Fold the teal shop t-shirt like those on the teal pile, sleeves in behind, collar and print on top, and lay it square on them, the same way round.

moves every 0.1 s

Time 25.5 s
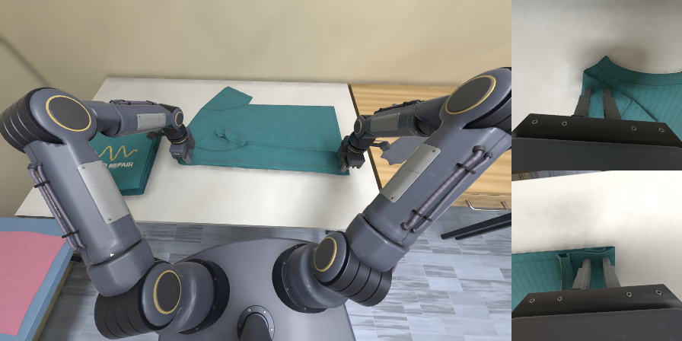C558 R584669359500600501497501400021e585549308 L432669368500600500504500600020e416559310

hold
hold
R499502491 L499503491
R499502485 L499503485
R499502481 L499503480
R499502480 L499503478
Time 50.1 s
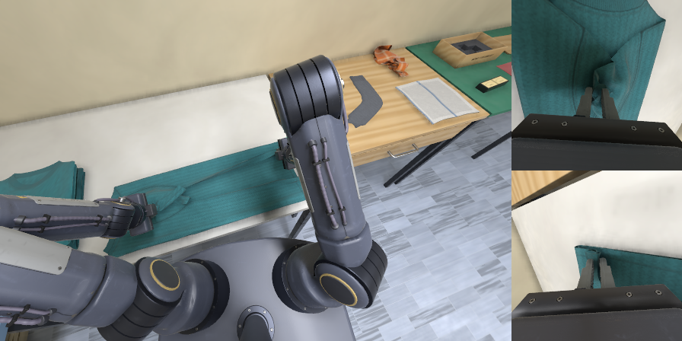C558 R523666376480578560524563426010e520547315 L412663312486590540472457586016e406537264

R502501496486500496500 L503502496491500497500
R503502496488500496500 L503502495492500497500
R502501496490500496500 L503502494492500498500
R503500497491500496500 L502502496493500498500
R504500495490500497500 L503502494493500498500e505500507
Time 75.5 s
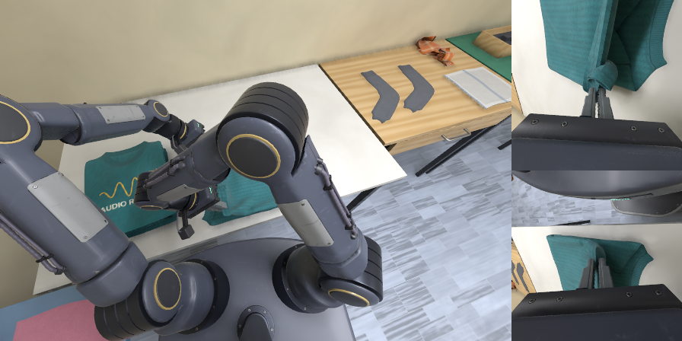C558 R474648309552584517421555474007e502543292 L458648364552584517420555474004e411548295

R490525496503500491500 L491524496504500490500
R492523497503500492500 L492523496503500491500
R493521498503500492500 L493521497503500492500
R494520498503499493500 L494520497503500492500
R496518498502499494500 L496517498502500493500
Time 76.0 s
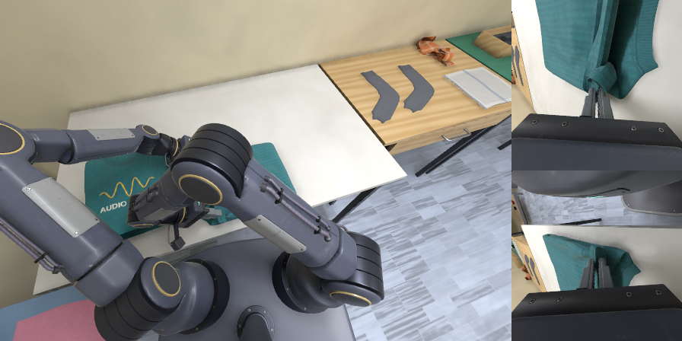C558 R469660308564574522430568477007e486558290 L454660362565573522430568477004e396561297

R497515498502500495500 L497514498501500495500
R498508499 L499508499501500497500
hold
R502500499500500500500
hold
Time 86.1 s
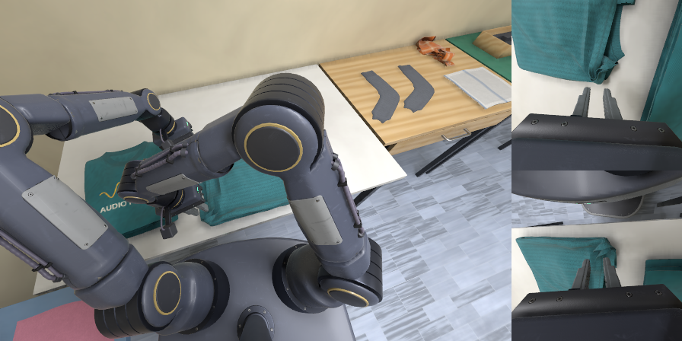C558 R460642305528596510409530470022e507541293 L444642359528596509409530469022e416542290

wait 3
R501499499
hold
hold
R503500500498500504540 L503500500499500504540
R507500501497500507540 L506500501498500507540
R514500504497500508540 L513500503498500509540
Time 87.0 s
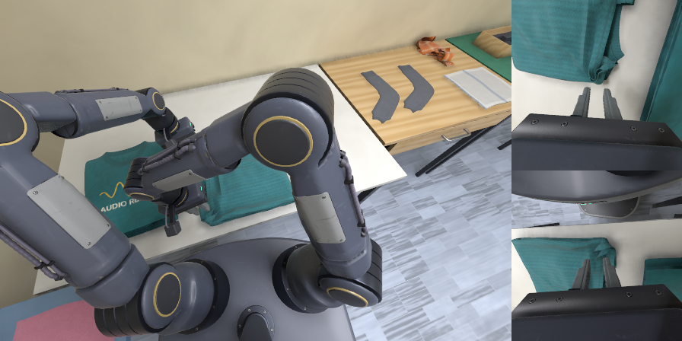C558 R461642305523597508408524469024e511539294 L445642359523597508408525469022e418541291

R518501505498500509540 L518500504498500509540
R524501507498500509531 L524501505497500508535
R529502509497500508500 L529502507497500508500
R534504512497500508500e539493510 L533504509497500509500
R537505512497500508500 L536506510498500508500
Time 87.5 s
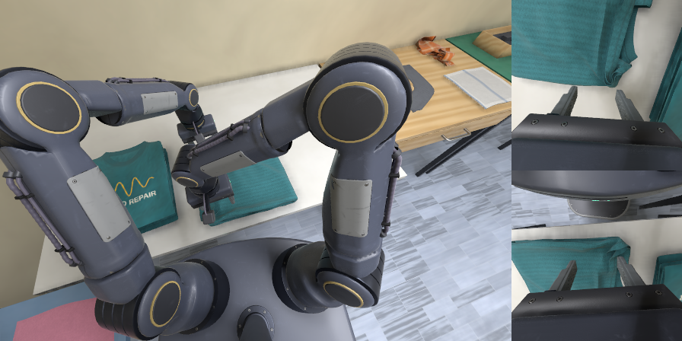C558 R474644310507600503405507468070e529534298 L458644363507600502405507468070e432543300

R539509512498500506500 L538509510498500506500
R538513512499500504500 L536513509499500504500
R533520511 L531521508500500502500
R527526509 L525527506
R518530506 L516530504
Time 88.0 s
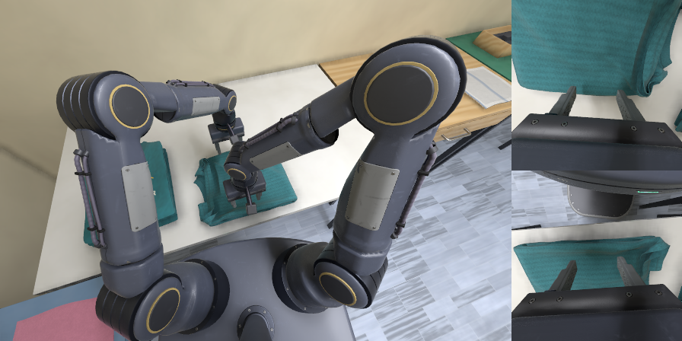C558 R493653317500600500405500468070e540534301 L476654368500600500405500468070e446551311

R510532502 L509531502
R504528500500500500500 L503527500
R501522499 L500521499
R500515499 L500514499
R500509499 L500509499
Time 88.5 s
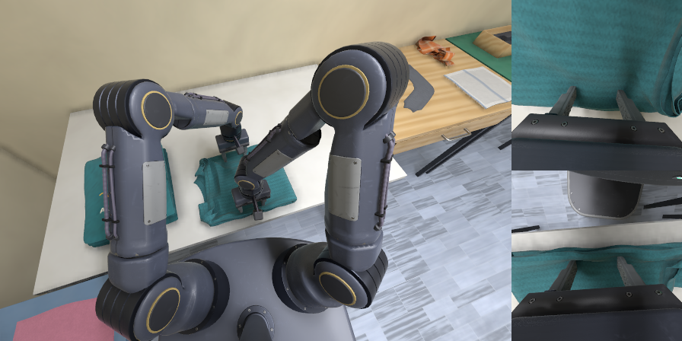C558 R496667317500600500405500468070e531539308 L479667369500600500405500468070e450557316

R500504499
L499503499
hold
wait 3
R502503500500498500500 L497503498499498500500
R505503501500495500500 L495503497499495500500
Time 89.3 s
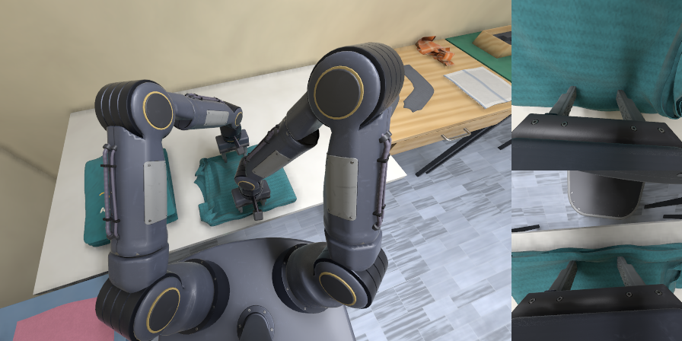C558 R496668318500600500406500467070e531540309 L478667369501600500406501467069e450558317

R508503502500492500500 L492503495500492501500
R510503502500490500500 L490503493500490501500e495498498
R512502502500489500500 L489503491500489500500e494497498
R513502502500488499500 L488503490499487500500
R513503503500488499500 L489503489499487500500
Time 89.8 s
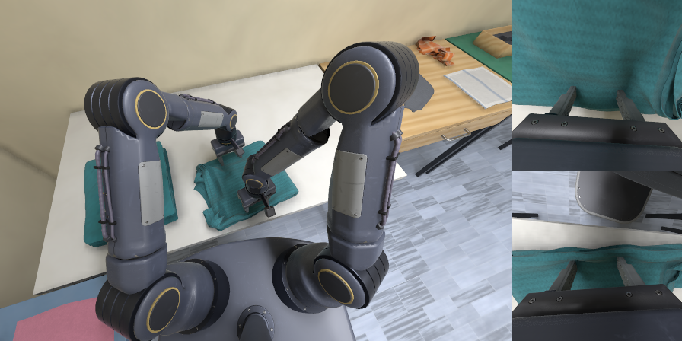C558 R500668319499600500412499452070e536540310 L475667367500600501412501452069e448555315

R512503503500487499500 L489503489499488500500
R512503503500487499500 L489503488499488501500
R512503503500487499500 L489503487499487501500
R512502503500488500500 L490503485499487500500
R511502504500488500500 L491503485499487500500
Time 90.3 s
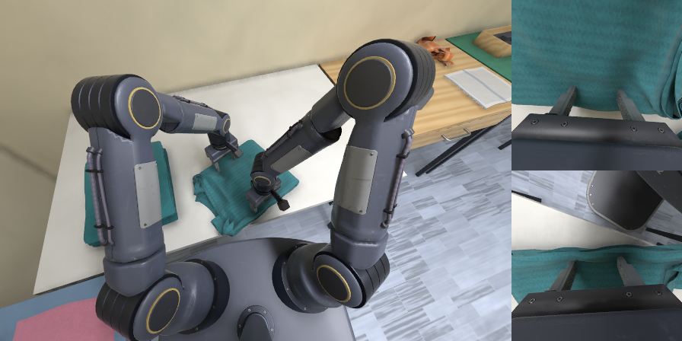C558 R506668321499600500427500431070e543540312 L469668361500600501427501432069e448552312

R510503504500489499500 L493503486500489500500
R508503503500491499500 L494503488500491500500
R505502501500495499500 L495503492499494501500
hold
R502503500 L499503497
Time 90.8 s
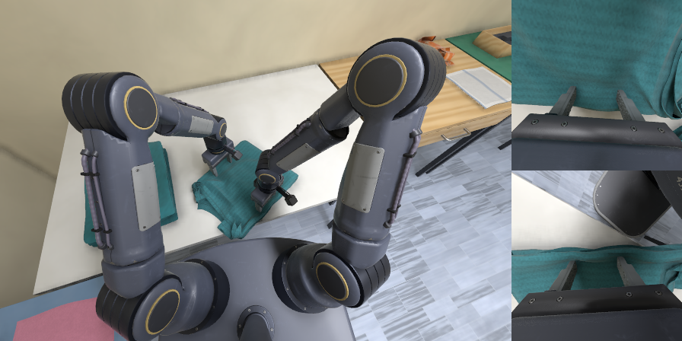C558 R508668323499600500437500423070e546541313 L467668358500600501437501422069e448549310

L499503497499500500500
hold
R502502500500499500500 L499503496499499500500
R505502501500495500500 L497503492499496500500
R507503503500492499500 L495503488500492500500
R508503504500489499500 L494503484500489500500
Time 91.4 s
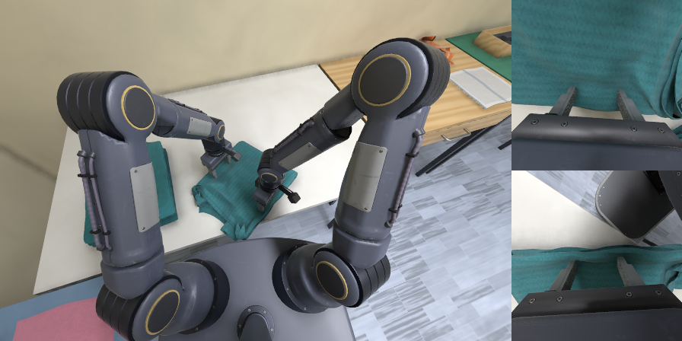C558 R510668323499600500442500419070e547541313 L466668356500600501441501419069e448548309

R509502505500488499500 L494503482499487500500
R509502505500487499500 L494503481499487500500
R508503506500487500500 L494503480499486500500
R508503506500487500500 L495503479499486500500
R508502506500486499500 L496503479499486500500
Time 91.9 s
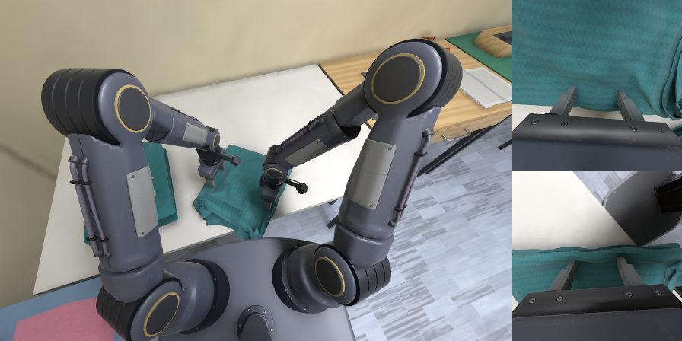C558 R514668326499600500465499406070e553542315 L463668346500600501465501406069e449544304

R507502506500486499500 L496503479499486500500
R506503506501486500500 L497503478499486500500
R505503506501487500500 L498503477499487501500
R505502505500487499500 L499503477499487501500
R504503505500487499500 L500503478499486500500
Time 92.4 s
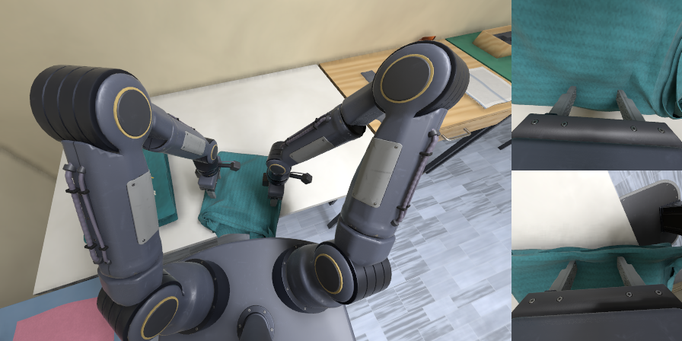C558 R516668329500600500487500401070e557544316 L462668337500600501487501401069e452541299

R503503505500487500500 L500503478500487500500
R502502506500487500500 L500503478500487500500
R502502506500487500500 L501503478499487500500
R501503504500488500500 L502503479499488500500
R501503504501489499500 L502503480499490500500
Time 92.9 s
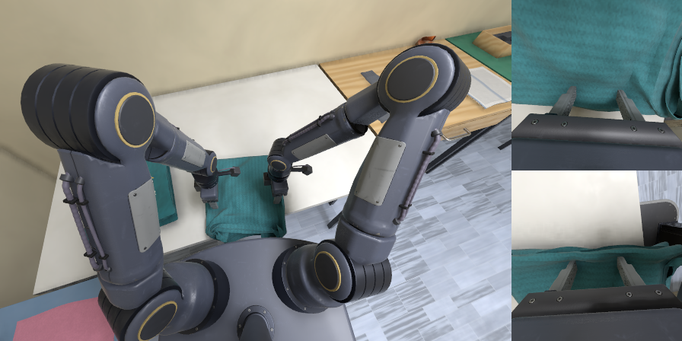C558 R517668332499600499513500401070e560546317 L463668326500600501513501401069e456538294

R501502504501490499500 L502503481499490500500
R500502503500491500500 L502503482499490500500
R499503503500491500500 L502503484499491500500
R499503502500492500500e504506505 L502503485499492500500
R500502502500494500500 L502503487500494500500
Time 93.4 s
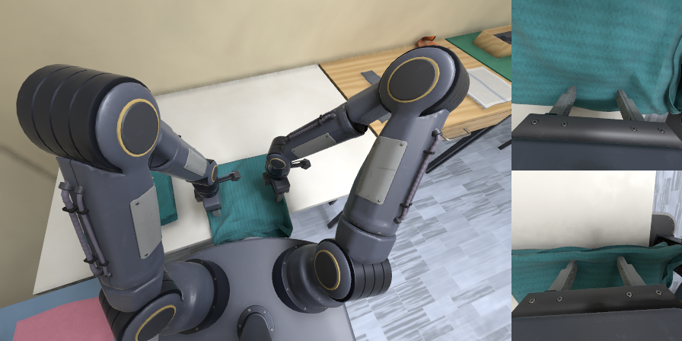C558 R516667333500600499528500404070e562547319 L464667319500600501529501404069e459536291

R500502501500495500500 L502503489500496500500
L501503493499497500500
hold
hold
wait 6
R500495500501499500510 L500495496499500500511
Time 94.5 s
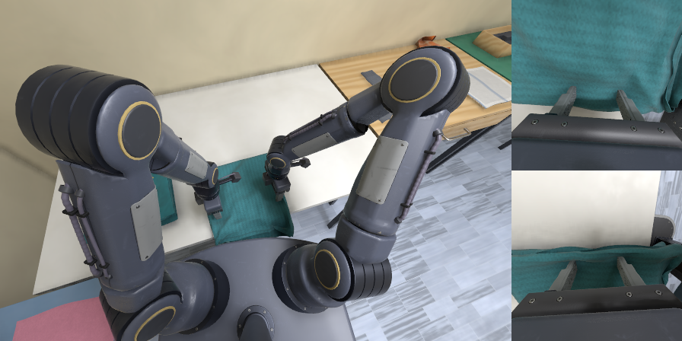C558 R516667334500600499531500405070e562547319 L465667317500600501532501405069e460536289

R501487500 L499487496
R502479500500500500500 L498480497e488489482
R504474501 L496475497
R507471502 L494472497
R510471502 L491471496501500500500
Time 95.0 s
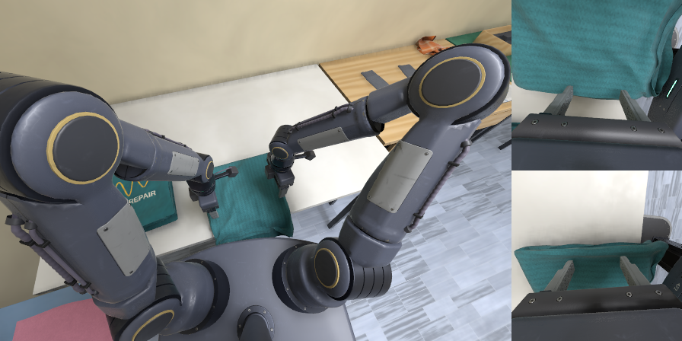C558 R518658334499600500532500405080e568542310 L463658316500600500532500405080e454530278

R512471504503500501500 L488471497504500501500
R514472506506500501500 L486473496506500502500
R515474506507500502500 L485474496507500503500
R515478506507500502500 L484477496507500503500
R514483506508500502500 L486482497507500503500
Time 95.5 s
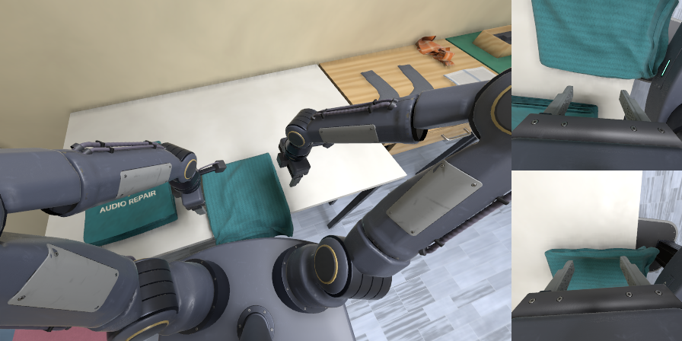C558 R526641338497599510531510406080e575535292 L455641314497599510532511406080e440525258

R511487505507500502500 L488487498506500502500
R507493503504500501500 L493493498504500501500
hold
R500500500
hold
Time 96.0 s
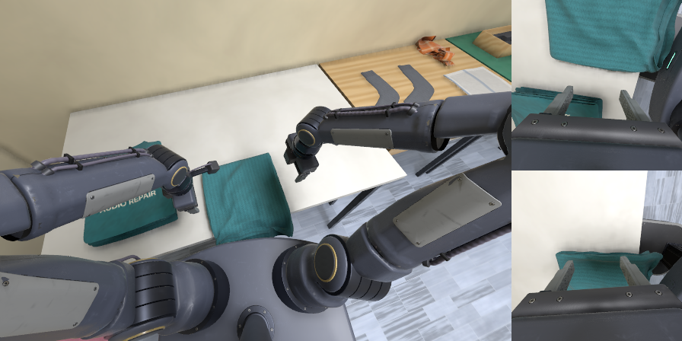C558 R529638340495599516531517407080e576533285 L452638314495598516531517407080e433526252

hold
hold
L499500499
R499499499
hold
hold
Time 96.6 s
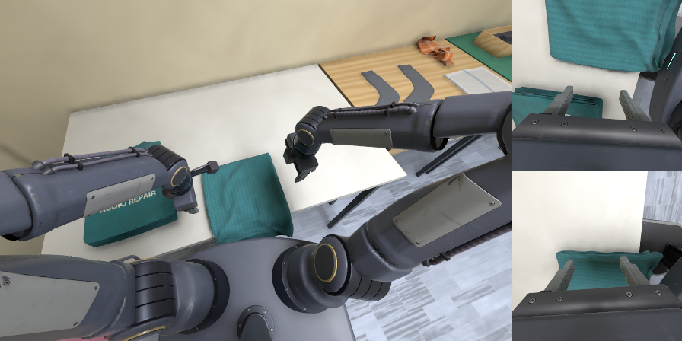C558 R529638340495599516531517407080e576533285 L452638314495599516531517407080e434526252

hold
B498499501
B490497503
B480494506
R501499496 B469492510
B460489513
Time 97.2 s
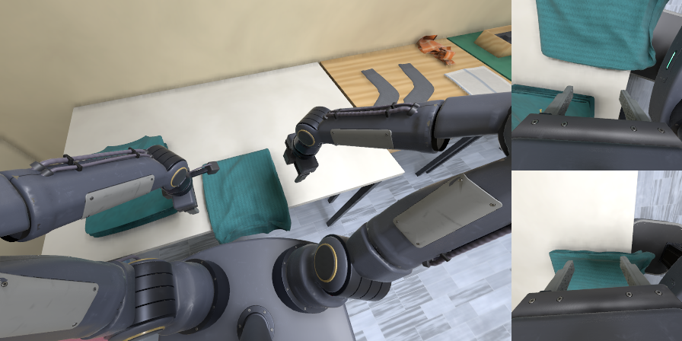C558 R529638339495599516531517406080e576533284 L452638313495599516531517407080e433526251

B452486515
B446484517
L501499498 B443483519
B438482520
B437481520
